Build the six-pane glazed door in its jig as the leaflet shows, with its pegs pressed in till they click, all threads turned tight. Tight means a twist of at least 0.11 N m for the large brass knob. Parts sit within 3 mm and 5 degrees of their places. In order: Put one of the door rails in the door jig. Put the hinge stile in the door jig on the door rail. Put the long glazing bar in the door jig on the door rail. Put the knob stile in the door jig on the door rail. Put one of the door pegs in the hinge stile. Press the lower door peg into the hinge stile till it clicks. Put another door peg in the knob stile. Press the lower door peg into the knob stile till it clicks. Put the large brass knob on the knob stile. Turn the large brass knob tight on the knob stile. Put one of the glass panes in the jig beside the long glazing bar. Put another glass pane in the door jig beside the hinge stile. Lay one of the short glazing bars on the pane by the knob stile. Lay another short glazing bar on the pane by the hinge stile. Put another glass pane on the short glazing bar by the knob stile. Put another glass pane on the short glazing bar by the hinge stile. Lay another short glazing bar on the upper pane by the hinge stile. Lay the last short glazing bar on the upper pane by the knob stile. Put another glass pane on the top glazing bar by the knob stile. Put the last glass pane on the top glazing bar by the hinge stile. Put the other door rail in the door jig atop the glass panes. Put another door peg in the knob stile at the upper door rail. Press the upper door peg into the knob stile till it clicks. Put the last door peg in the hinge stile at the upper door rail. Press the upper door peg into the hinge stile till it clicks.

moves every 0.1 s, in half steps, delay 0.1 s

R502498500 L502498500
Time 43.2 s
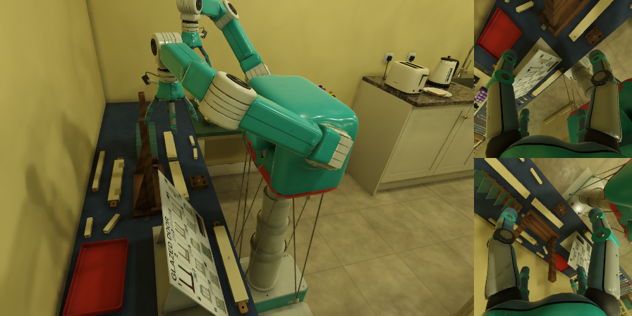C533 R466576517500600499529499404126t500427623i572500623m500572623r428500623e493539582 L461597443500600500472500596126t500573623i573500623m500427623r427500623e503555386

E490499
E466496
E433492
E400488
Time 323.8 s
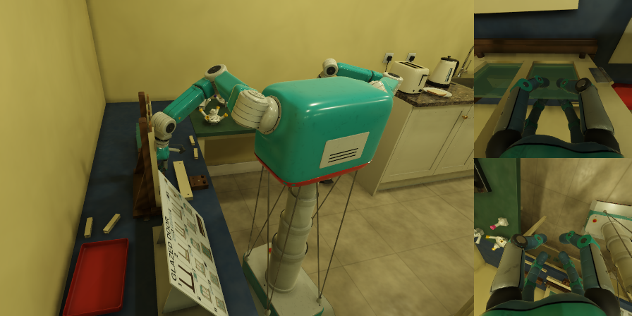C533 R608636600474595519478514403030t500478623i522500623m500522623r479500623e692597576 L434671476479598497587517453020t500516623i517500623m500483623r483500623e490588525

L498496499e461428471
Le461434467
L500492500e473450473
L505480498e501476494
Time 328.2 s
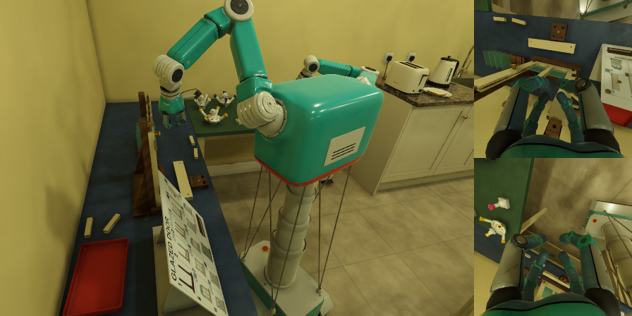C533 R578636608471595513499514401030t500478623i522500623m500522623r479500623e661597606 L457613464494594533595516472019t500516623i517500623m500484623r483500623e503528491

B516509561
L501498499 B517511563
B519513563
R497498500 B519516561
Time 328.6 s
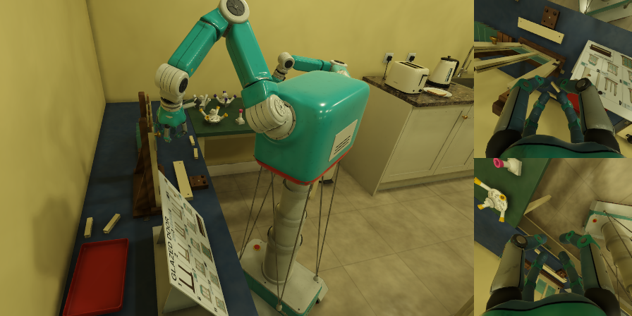C533 R545636610468595506522514403030t500478623i522500623m500522623r479500623e626597627 L460613441486594531599516495019t500516623i517500623m500484623r483500623e499528479

L499498498 B520517563
B520520561
B520521557
R502498499 B519524555
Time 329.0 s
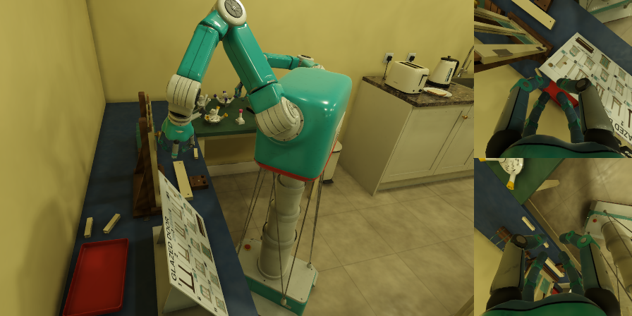C533 R510636604468595498544514411030t500478623i522500623m500522623r479500623e585597641 L468613420479594527597516519019t500516623i517500623m500484623r483500623e497528466

B517525550
B516527545
B514529538
L500498500 B512531531
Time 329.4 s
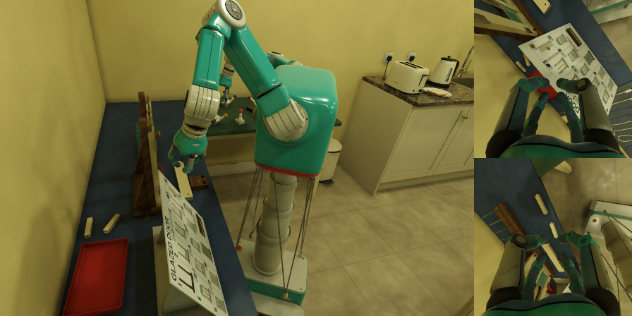C533 R485636595469595493559514421030t500478623i522500623m500522623r479500623e557597644 L477613406475594523592516536019t500516623i517500623m500484623r483500623e496528458

R502498500 L500498500 B510532523
L500498500 B508534514
B505535505
B502536496
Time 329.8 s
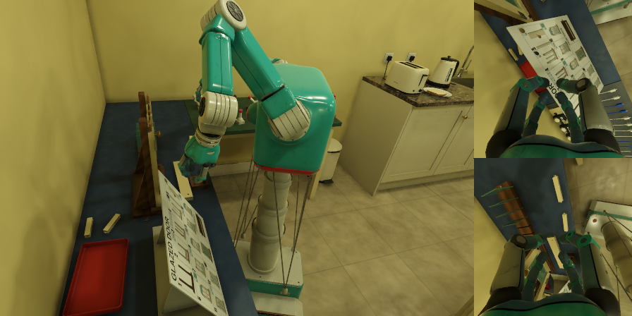C533 R466636585470595488570513430030t500478623i522500623m500522623r479500623e530597644 L484613397472594519586516549019t500516623i517500623m500484623r483500623e496528451

R506496501 B499537491
hold
hold
hold
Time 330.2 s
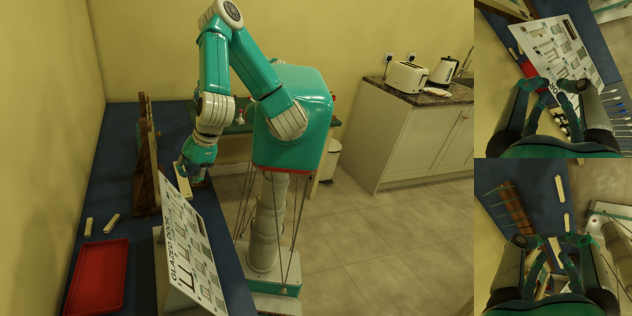C533 R467636586470595489569514429030t500478623i522500623m500522623r479500623e532597644 L482613398472594519587516547019t500516623i517500623m500484623r483500623e495528452

hold
hold
hold
R502498500500506498500t500497500i503500500m500503500r496500501 B500500500
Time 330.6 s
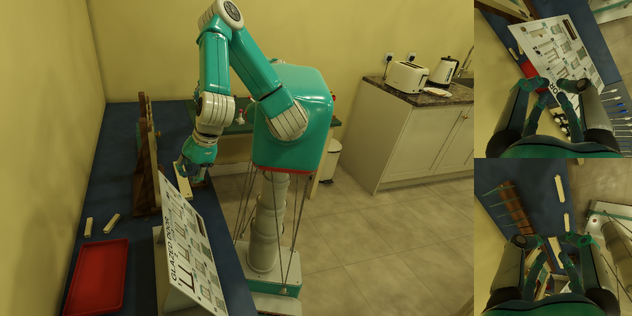C533 R467636586470595489569514429030t500478623i522500623m500522623r479500623e532597644 L482613398472594519587516547019t500516623i517500623m500484623r483500623e495528452

R500500500498512496500t500494500i506500500m500506500r494500501
R496506502495518492500
R494508501495524491500r496500500 L508498497
R496514500497530490500 L513496494
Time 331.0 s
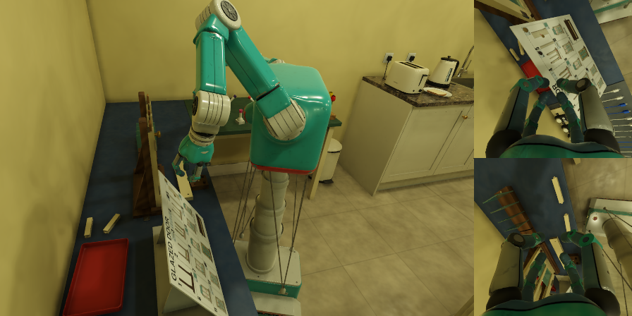C533 R466637587472595489563510423039t500473623i526500623m500526623r474500623e531598644 L480613399472594519587516547019t500516623i517500623m500484623r483500623e494528452

R490526505497534490500 L504496498
R485534510497536488500
R485540512497536488500
R485544512497536490500 L502498500
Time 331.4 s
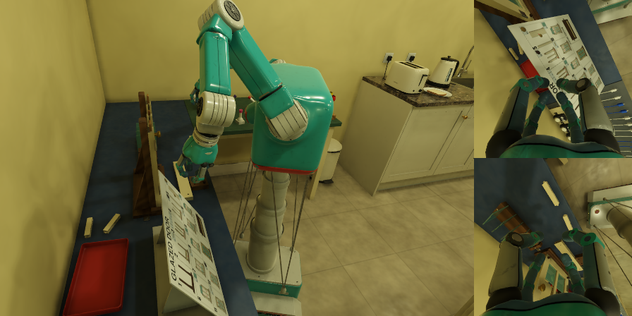C533 R463644588479597493540502409042t500472623i528500623m500528623r472500623e526603641 L482613398472594519587516547019t500516623i517500623m500484623r483500623e495528451

R485550514497536490500 L502498500
R481556514497536490500 L500498502
R479558514497536490500 L498498502
R479558512499536490500
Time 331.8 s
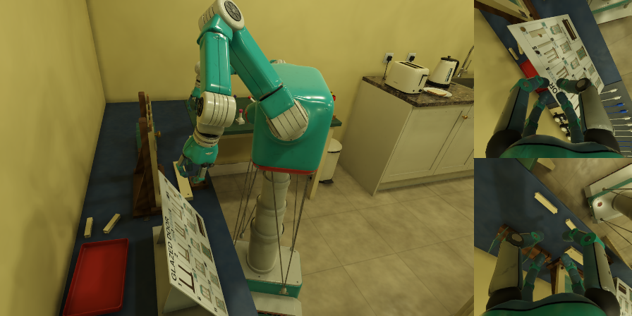C533 R460654591484599496518498402042t500472623i528500623m500528623r472500623e524608639 L482613398472594519587516547019t500516623i517500623m500484623r483500623e495528452

R479560512499536490500
R479562512499536492500
R479564512499536492500
R481562512501536492500
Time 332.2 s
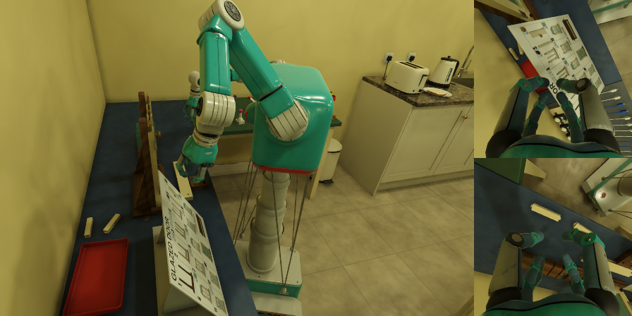C533 R455669594491600498487497401042t500472623i528500623m500528623r472500623e520617634 L482613398472594519587516547019t500516623i517500623m500484623r483500623e495528452

R485560510501536490500
R489554507501532492500
R490546505501528494500
R496532502502522496500
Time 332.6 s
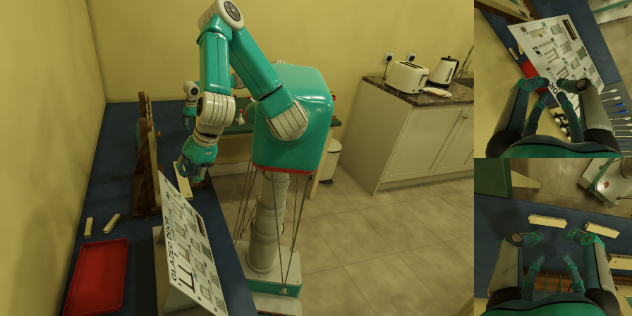C533 R451682596498600500462499407042t500472623i528500623m500528623r472500623e516623629 L482613398472594519587516547019t500516623i517500623m500484623r483500623e495528452

R500520500502514496500
R500508500502508498500
R500502500
hold
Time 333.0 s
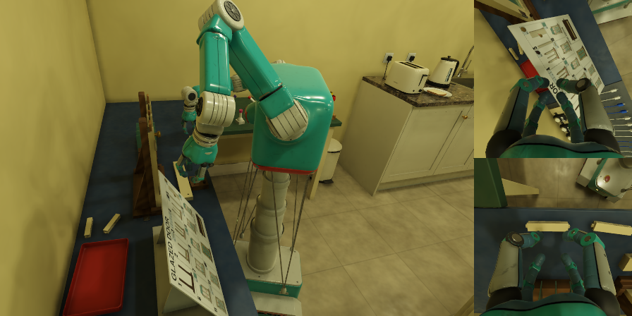C533 R451687596500600501453501411042t500472623i528500623m500528623r472500623e515625627 L482613398472594519587516547019t500516623i517500623m500484623r483500623e495528452

hold
R502496500
hold
hold
